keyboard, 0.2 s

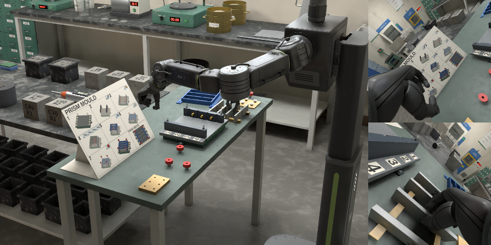R 230 977 2324, 0 100 0, -88 0 48, 3, tips 13 31 104, 20 47 105, 5 47 105, -8 34 49, -18 33 45. L -129 734 1762, 0 100 1, 72 0 -69, 11, tips 14 -23 91, 14 -56 92, 6 -37 62, -8 -34 56, -18 -33 50. Base. Camera 1815, 0 41 91, 100 1 0

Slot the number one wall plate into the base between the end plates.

R> r11 x3 ring 0 1 -2 little 0 1 -1
